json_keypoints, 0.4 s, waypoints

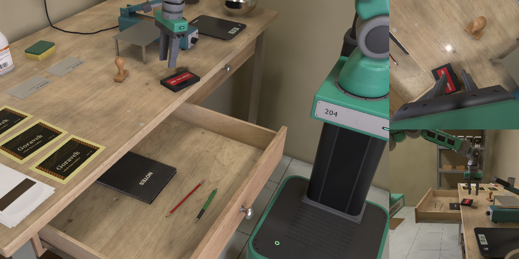R 228 -567 227, 8 -8 -99, -43 -90 4, 42. Camera 1198 92 829, -69 -40 -60, -51 86 1
{"arm": {"points": [219.3, -556.7, 346.2, 241.7, -539.1, 225.6, 215.1, -594.6, 228.4]}}

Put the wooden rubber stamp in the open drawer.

{"arm": {"points": [244.1, -596.0, 369.6, 296.0, -607.1, 254.5, 231.2, -657.0, 259.2]}}
